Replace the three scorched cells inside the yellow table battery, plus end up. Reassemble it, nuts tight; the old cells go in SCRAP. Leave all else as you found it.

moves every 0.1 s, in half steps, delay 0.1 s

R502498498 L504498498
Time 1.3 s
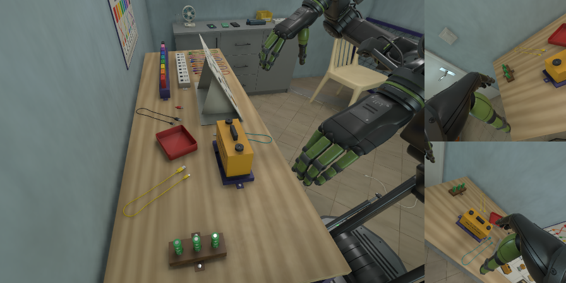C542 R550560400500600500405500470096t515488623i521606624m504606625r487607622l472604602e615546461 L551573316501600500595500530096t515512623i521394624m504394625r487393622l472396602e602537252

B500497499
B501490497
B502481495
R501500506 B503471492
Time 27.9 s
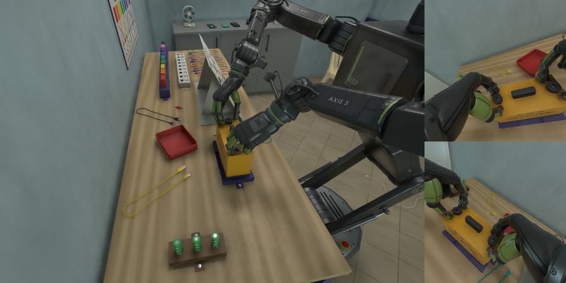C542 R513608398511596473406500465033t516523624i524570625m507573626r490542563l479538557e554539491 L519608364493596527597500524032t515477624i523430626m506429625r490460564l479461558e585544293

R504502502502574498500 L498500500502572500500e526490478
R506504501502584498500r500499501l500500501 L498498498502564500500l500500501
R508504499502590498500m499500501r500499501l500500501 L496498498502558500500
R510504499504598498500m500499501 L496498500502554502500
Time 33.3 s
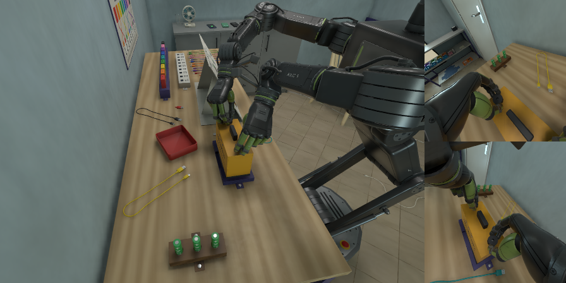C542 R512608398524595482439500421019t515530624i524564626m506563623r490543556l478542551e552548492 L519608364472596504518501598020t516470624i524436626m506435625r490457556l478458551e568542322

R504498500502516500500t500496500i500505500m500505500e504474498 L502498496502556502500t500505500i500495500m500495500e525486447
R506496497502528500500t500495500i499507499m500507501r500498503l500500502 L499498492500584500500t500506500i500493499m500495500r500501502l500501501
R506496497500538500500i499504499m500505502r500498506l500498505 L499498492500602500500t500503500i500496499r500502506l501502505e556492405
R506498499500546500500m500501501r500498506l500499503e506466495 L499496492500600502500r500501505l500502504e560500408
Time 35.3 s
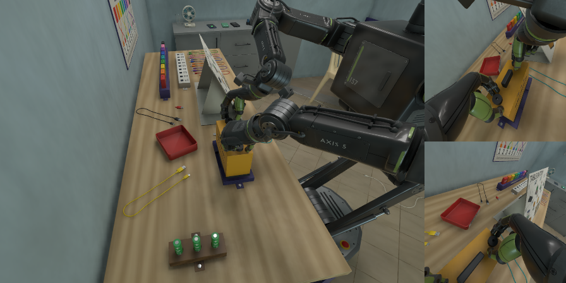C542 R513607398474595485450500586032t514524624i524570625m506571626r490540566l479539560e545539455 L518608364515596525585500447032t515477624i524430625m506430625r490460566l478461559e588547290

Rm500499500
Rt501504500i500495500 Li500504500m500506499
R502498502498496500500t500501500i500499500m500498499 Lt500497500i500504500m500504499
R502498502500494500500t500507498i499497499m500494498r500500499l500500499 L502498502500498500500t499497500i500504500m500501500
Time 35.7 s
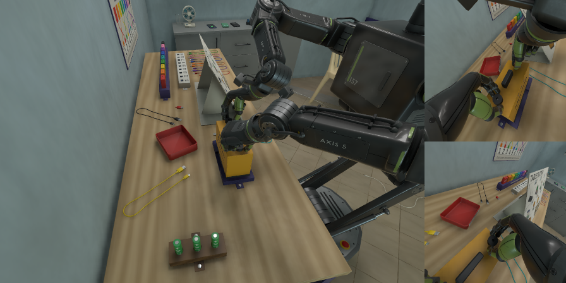C542 R513607398475596485449500586025t515527625i524565626m506570626r490540566l479539560e545539455 L518608364515596525585500447024t516473624i524434625m506435625r490460566l478461559e588547290

R502498502500492500500 Lt499497500i499500500
R502498502500486500500r500501498l501500498 L502498502500496500500t500493499i499504499m500504499
R500500504498468500500m500495499 L502498502498490500500t503477492i498512496m499512495r500500497l501500498
R500500504498446500500i500497499 L504498502498484500500t505465484i497519493m499518491
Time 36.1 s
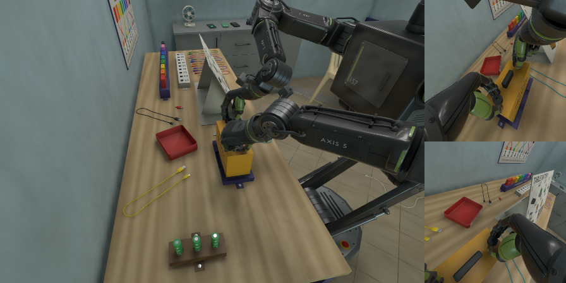C542 R513607398476596483441499581023t515528624i523565625m506568625r490541564l479539558e545539457 L518608364515595526586500450020t515471624i524436625m506436625r490460566l478461559e588547290

R499498506498418500500t500507498i500496499m500499500l500500499e514492587 L504498502500472500500t504469486i497517494m499516492r500500497l501500497e504466504
R497498506496400500500t500508498i500495499r500500499 L504498502500460500500t504471488m500516493r500500497
R497498506496402502500e526504604 L506498501500452500500t504474490m500514495r500500497l501500498e503476506
R496498504496410502500t500510498i499494499m500498501r500500499 L504498502500448500500t503476491i498516495m500513495r500500497l500500498e498504500
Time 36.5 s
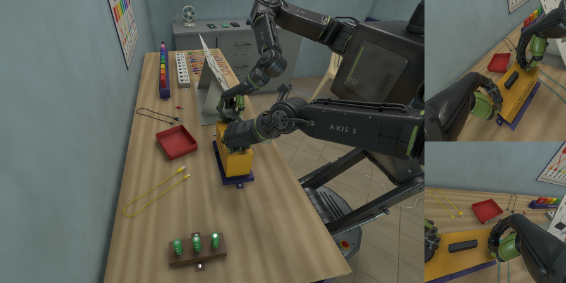C542 R513608398491596472405501532020t516529624i524565625m506565624r490541563l479539557e548538474 L518608364508596528596500471017t515469624i523436625m506437625r490460562l479461556e589540290

R496498500498416502500t500511497i499494498m500498500l500501499 L504500502500442500500t502483495i499510497m500509497r500500497l500500498
R496498500498424500500t500512497i499492498m500497500r499500499e523498550 L504500502500434500500t502487496i499509498m500507497l500500498
R498500500498428500500t500514496i499492498m500496499r499500498 L504498502500428500500t502488496i499508498r500499497l500499498
R498498498496434500500t500515496i499491498l500500499e509494515 L506498501502422500500t502489497i499507498m500506498l500499498
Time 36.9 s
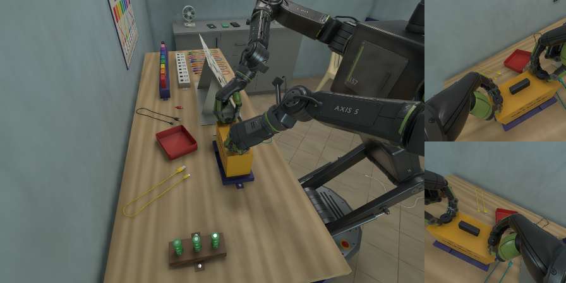C542 R513608398509596473404501472019t516530624i524564625m506565624r490541562l479540556e553538489 L519608364495596529599500516018t515470624i523437625m506437625r490460559l479461553e588540291

R498498498496442500500t500516495i499491497m500495499 L506500503502418500500t502488497
R498498498498448502500t501517495i499490497m500494499r500501499l500500499 L504500504500410498500t502485496i499508498r499499499l500499499e443494576
R498498500498452502500t502518494r500501498l501500499 L505500506500398498500m500507498
R500498500498456502500t502520494m500493498l501500498 L505500506500396498500r500498499l500499499e439504604
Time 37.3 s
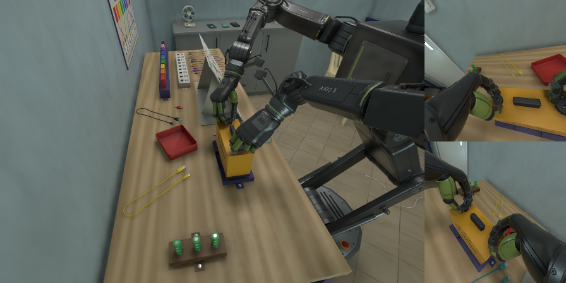C542 R512608398520596479426501433019t515530624i524563625m506564625r490541560l478540555e553542492 L519608364477595519563500578019t514471624i524437625m506437625r490459556l478459551e575540308

R500498500498466502500t502521493i498490496r500501498l500501498 L505500506500408498500t503486496i499507498
R500498500498478502500i498489496m500492497r500501498 L505500506500430498500i499506498m500506497
Rt501522492i498488496r500501498l500501499 L504500504500462498500t504488497
R502498498500498500500r500501498l500500498 Li499506498
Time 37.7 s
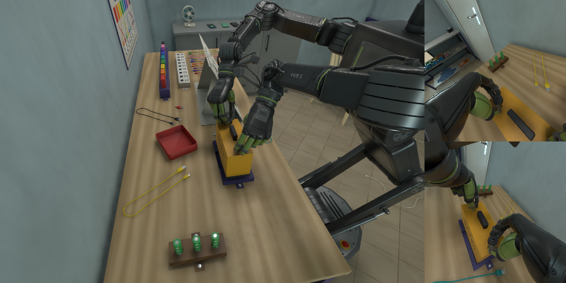C542 R512608398523596482439500421018t516531624i524564625m507564625r490542558l478541553e552547492 L519608364471595505519500598019t514471624i524437626m507437625r490457556l478458551e568541320

Rt501521492 Lt503487497i499507498
Rl500500499 Lt502489497i499506498m499505498
Rt500513496i498493498m500495499 Lt501494499i499503499m500503499
Rt500502500i500499500m500499500l500500501 L502500500500502500500t500499500i500501500m500501500
R502498500502504500500t500498500i500502500m500502500 L502500498500514500500t500502500i500499500m500499500
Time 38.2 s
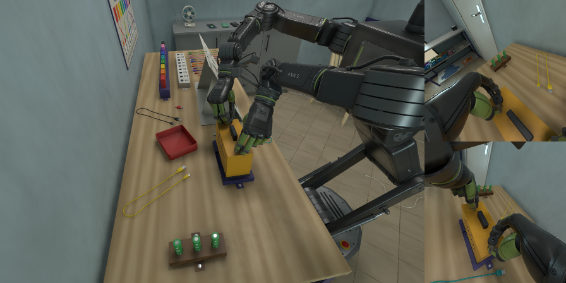C542 R512608398523596482439500421019t516530624i524564625m507564625r490543557l478541551e552547492 L519608364471596505517500599020t515471624i524436626m506436625r490457556l478458551e568542322

R502498500502510500500t500497500i500504500m500504500 L502498498500540500500t500504500i500497500m500497500
R504498500500520500500t500496500i500505500m500505500 L502498496500568500500t500506500i500494500m500494500r500501502l500501501e531484439
R506498499500532500500e508458497 L499498494500592500500t500504500i499494500m500493500
R506498499502542500500 L499498494500602500500i499497500r500502506l500501504
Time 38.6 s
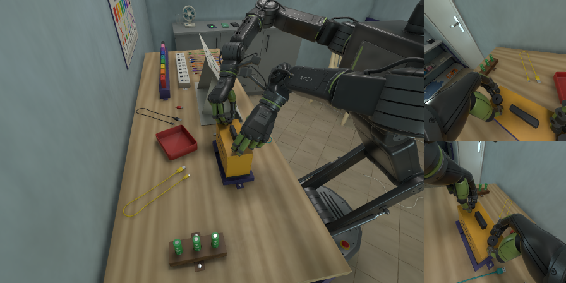C542 R512608399520596479428500431029t516525624i524569625m507569625r490543557l478541552e554542492 L519608364477596517560500580031t515477624i524430626m506431625r490458557l478459551e574539310

R508498499502548498500e506470495 L499496494500594500500m500498500r500501504
R506498499502550498500m500501500e500500500 L499498494500586502500m500501500l501501506e554508429
R504500502502558498500t500499500m499500500r500498503l501500502 L498498496502580502500r500500502
R504500502500566500500 L498498498502576500500l501501504e538502458
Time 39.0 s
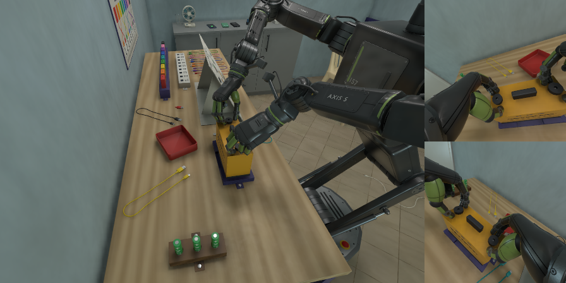C542 R513608398513596474410501457030t516525624i524570625m507570625r490543557l478541552e554538492 L519608364490596527594500533032t515477624i523429626m506429625r490459561l478460557e582540297

R504498502500572500500m500500501 L498498498500572498500r500500502l500500502e526488478
R506500499502580498500m500500501r500500502l500499501 L498498498500564500500r499500502l500500501
R506500499502586498500 L496498498502558502500
R508500497502594498500l500499501 L498498498502552502500r500500502
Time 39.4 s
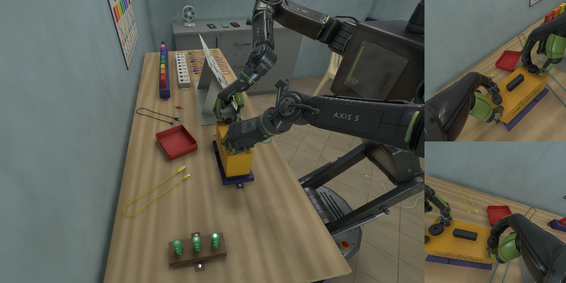C542 R513607398497595470401500511031t516524624i524570625m506570625r490541560l478540554e551537485 L519608364505596528599499483032t515477624i523429626m506430625r490459564l479461559e589539291

R508502497504604498500e473494384 L498496500500550502500
R508502495504602498500 L500498500500542500500
R508500495504590498500 L500498502500530500500
R508500497502564498500 L502498502500518500500
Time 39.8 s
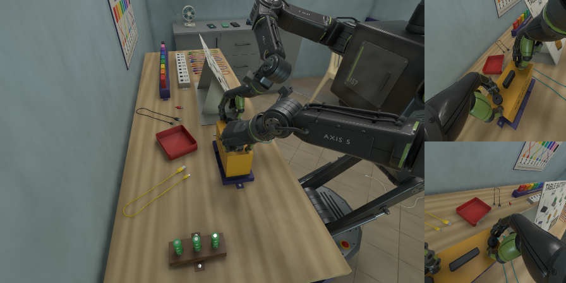C542 R512607398477595480433500574031t516524624i524570625m506570625r490541561l478540555e546537464 L518608364514595526588500452032t515477624i523429626m506430625r490459566l479461559e588545290

R506500501502530498500m501499499
hold
hold
Rm499500500r500500502l501500502
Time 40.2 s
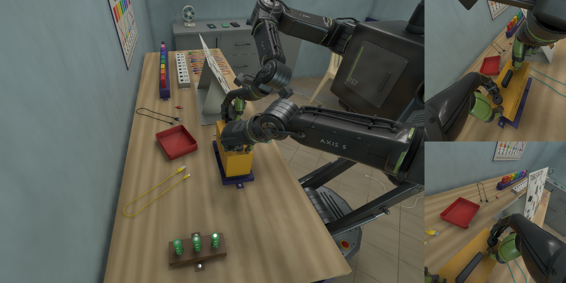C542 R513607398475596486450500586030t516524624i524570625m507569625r490541561l478540555e545539455 L518608364516595525585500448032t515477624i523429626m506430625r490459566l479461559e588547290

Rt499505500i499494500m499496501r500499505l501499505 L500498502t500496500i500506500m500505500
hold
R502498502498498500500i499494500m500501500 Lt500496500i500506500m500505500
R502500500498496500500t500501500i500499500m500499500 Lt500496500i500504500m500501500
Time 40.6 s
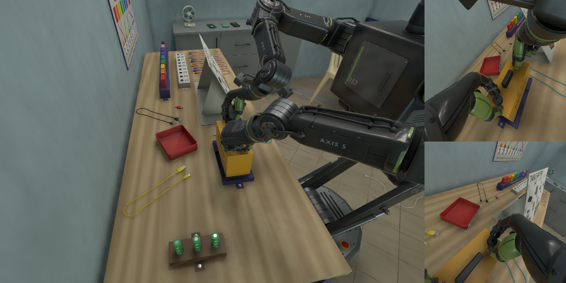C542 R513607398475596486449499586024t515528624i524565626m506568626r490540566l479539560e545539455 L518608364515595525585500448024t515474624i523434626m506434625r490459566l479461559e587547290

R502500500500494500500t501507498i500496498m500496498r500500499l500500499
R502500502500492500500t501509498i499495499m500494499r500500498l500501498 L504498502500498500500t500501500m500501500
R500498502498478500500t500507499 L504498502500494500500t501488496i499508497m500507497r500500499l500500499
R500498502498460500500i499496499r500500498l500500498e504492540 L502498502498488500500t502476492i498514495m499513495r500500497l501500497
